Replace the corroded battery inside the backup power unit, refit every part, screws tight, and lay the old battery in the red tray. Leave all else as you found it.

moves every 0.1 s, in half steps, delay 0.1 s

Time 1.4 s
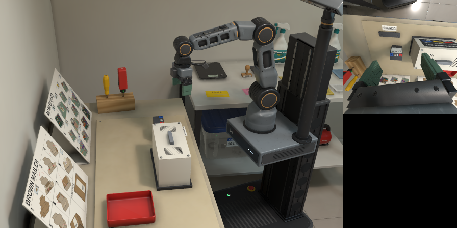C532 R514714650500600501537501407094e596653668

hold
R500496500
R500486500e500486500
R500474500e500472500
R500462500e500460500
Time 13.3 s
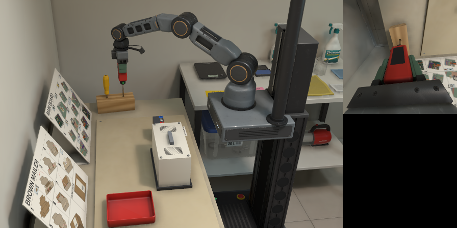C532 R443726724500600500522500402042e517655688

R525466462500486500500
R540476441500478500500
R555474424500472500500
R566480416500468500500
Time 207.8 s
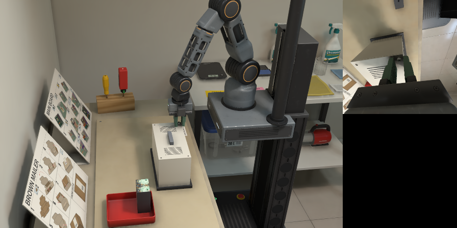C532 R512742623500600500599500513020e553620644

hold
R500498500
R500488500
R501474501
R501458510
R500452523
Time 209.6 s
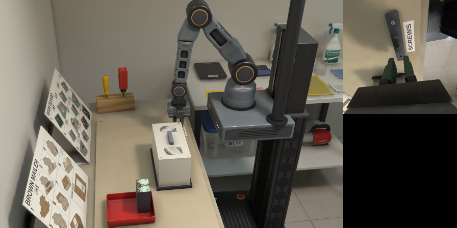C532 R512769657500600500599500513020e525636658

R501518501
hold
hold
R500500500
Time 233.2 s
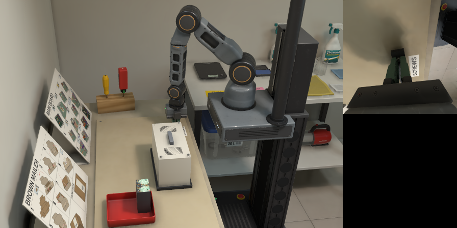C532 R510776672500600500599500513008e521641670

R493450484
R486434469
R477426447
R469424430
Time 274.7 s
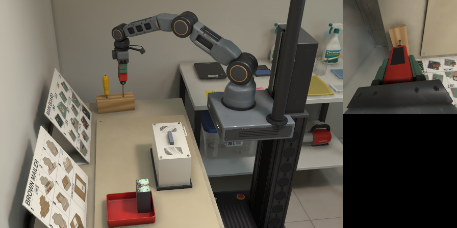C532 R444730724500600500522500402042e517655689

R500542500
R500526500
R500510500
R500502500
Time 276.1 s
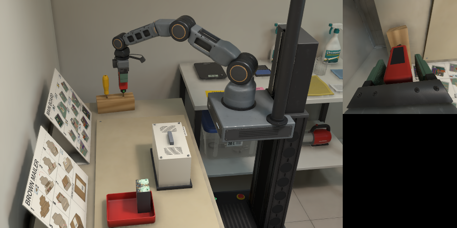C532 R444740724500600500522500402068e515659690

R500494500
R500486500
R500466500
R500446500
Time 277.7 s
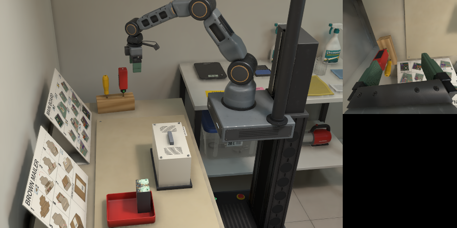C532 R462714704500600500522500402094e534631676

hold
hold
hold
hold
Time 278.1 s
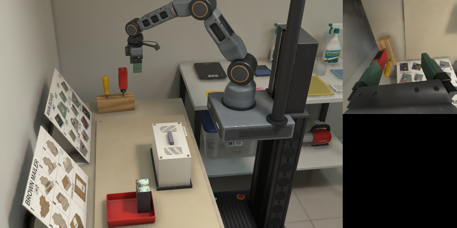C532 R462714704500600500522500402094e535630676

hold
hold
hold
hold
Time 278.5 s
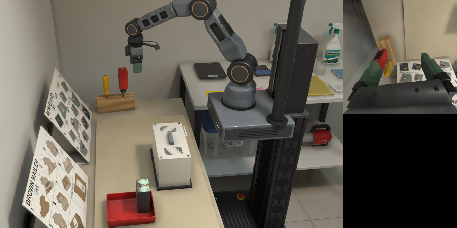C532 R462714704500600500522500402094e535630676

done
